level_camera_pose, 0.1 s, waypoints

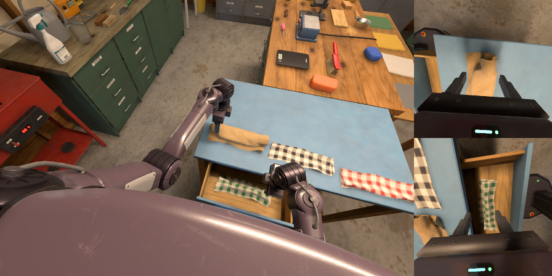R 248 681 191, 4 99 15, -27 16 -95, 55. L 58 647 472, 0 100 0, 27 0 96, 76. Base. Camera 1617, 0 86 52, 100 0 0
R562670298504599515473516405055 L514662368500600500527500596076 B500500500

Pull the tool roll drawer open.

R562672292503599512473512404055 L514662368500600499527500596082
